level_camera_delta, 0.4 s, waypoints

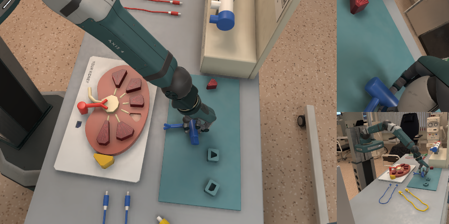R 119 787 329, -19 96 -23, 98 20 6, 12, tips 16 28 124, 15 66 125, 7 44 67. Camera 1664, 5 90 44, 100 -5 0

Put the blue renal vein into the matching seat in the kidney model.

R499501501475460495488t500504499i500497499m500500500
